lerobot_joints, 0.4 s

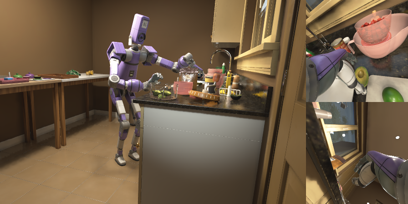R joints 65 26 -75 99 -81 -77 80, 578 -55 963, 95 -29 -8, 17 31 94, 20, tips 15 29 124, 21 64 126, 4 64 126, -13 65 122. L joints 86 48 -41 91 29 -102 82, 607 378 968, 12 -6 -99, -46 -89 0, 87, tips 15 4 125, 24 -98 125, 6 -98 125, -10 -40 66. Torso joints 400. Base. Camera 1826 -1089 1099, -78 60 -19, 61 79 4
{"right_j1.pos": 64.6, "right_j2.pos": 25.9, "right_j3.pos": -75.3, "right_j4.pos": 99.4, "right_j5.pos": -81.1, "right_j6.pos": -76.6, "right_j7.pos": 79.7, "right_grip.pos": 21, "right_thumb_x.pos": 14.9, "right_thumb_y.pos": 29.3, "right_thumb_z.pos": 124.1, "right_index_x.pos": 21.2, "right_index_y.pos": 64.0, "right_index_z.pos": 125.7, "right_middle_x.pos": 3.9, "right_middle_y.pos": 64.3, "right_middle_z.pos": 125.6, "right_ring_x.pos": -12.9, "right_ring_y.pos": 65.1, "right_ring_z.pos": 121.8, "left_j1.pos": 86.1, "left_j2.pos": 48.0, "left_j3.pos": -40.7, "left_j4.pos": 90.6, "left_j5.pos": 29.0, "left_j6.pos": -102.2, "left_j7.pos": 82.2, "left_grip.pos": 91, "left_thumb_x.pos": 14.8, "left_thumb_y.pos": 4.0, "left_thumb_z.pos": 124.7, "left_index_x.pos": 23.7, "left_index_y.pos": -98.1, "left_index_z.pos": 125.3, "left_middle_x.pos": 6.2, "left_middle_y.pos": -97.9, "left_middle_z.pos": 125.2, "left_ring_x.pos": -9.9, "left_ring_y.pos": -40.3, "left_ring_z.pos": 66.3, "t1.pos": 399.6, "forward.pos": 0.0, "left.pos": 0.0, "turn_left.pos": 0.0}

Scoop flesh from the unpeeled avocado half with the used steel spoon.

{"right_j1.pos": 60.2, "right_j2.pos": 18.5, "right_j3.pos": -72.3, "right_j4.pos": 90.7, "right_j5.pos": -86.4, "right_j6.pos": -87.8, "right_j7.pos": 94.8, "right_grip.pos": 21, "right_thumb_x.pos": 14.9, "right_thumb_y.pos": 29.5, "right_thumb_z.pos": 124.6, "right_index_x.pos": 21.2, "right_index_y.pos": 64.1, "right_index_z.pos": 125.7, "right_middle_x.pos": 3.9, "right_middle_y.pos": 64.4, "right_middle_z.pos": 125.6, "right_ring_x.pos": -12.8, "right_ring_y.pos": 65.2, "right_ring_z.pos": 121.8, "left_j1.pos": 86.1, "left_j2.pos": 48.0, "left_j3.pos": -40.7, "left_j4.pos": 90.7, "left_j5.pos": 29.1, "left_j6.pos": -102.2, "left_j7.pos": 82.2, "left_grip.pos": 91, "left_thumb_x.pos": 14.7, "left_thumb_y.pos": 4.9, "left_thumb_z.pos": 124.7, "left_index_x.pos": 23.8, "left_index_y.pos": -97.5, "left_index_z.pos": 125.3, "left_middle_x.pos": 6.2, "left_middle_y.pos": -98.0, "left_middle_z.pos": 125.2, "left_ring_x.pos": -9.9, "left_ring_y.pos": -40.3, "left_ring_z.pos": 66.9, "t1.pos": 399.5, "forward.pos": 0.1, "left.pos": -0.1, "turn_left.pos": 0.0}
